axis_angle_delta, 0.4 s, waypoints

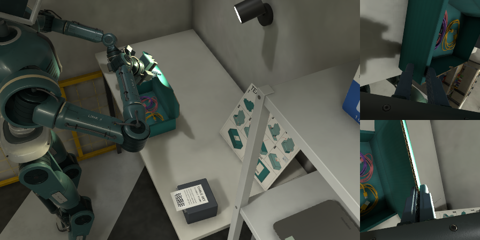R 507 -28 1069, 70 26 -66, 68 0 73, 3. L 412 158 888, 1 -72 -69, 0 -69 72, 22. Base. Camera 124 -1141 2072, 27 62 -73, 92 -40 0

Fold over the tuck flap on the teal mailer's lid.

right position: -0.6 0.0 -1.9; rotation: 0.01 -1.00 -0.02 27.5; gripper: 0.4
left position: -0.1 0.0 -1.2; rotation: 0.97 0.25 0.06 1.7; gripper: 2.0
base: 0.0 0.0 0.0
